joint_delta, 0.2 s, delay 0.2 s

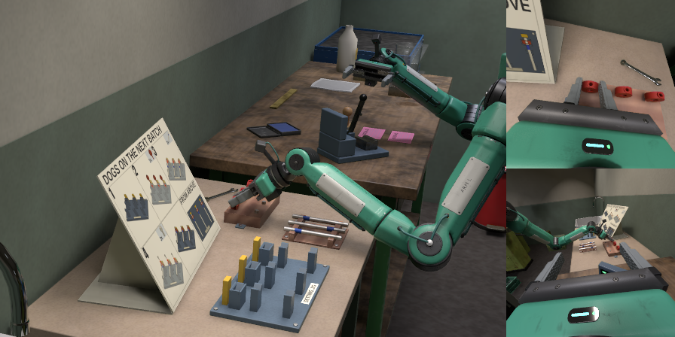R joints 48 23 -32 93 -62 71 -58, 591 -10 296, -19 98 -7, 98 19 7, 110. L joints 10 36 9 101 -158 63 17, 649 555 57, 75 24 -61, 30 -95 0, 32. Torso joints 655. Base. Camera -426 2154 812, 51 -79 -33, -83 -56 6

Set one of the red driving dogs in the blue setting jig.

R500500500501500500500500 L526531513533532561504468 B500500500
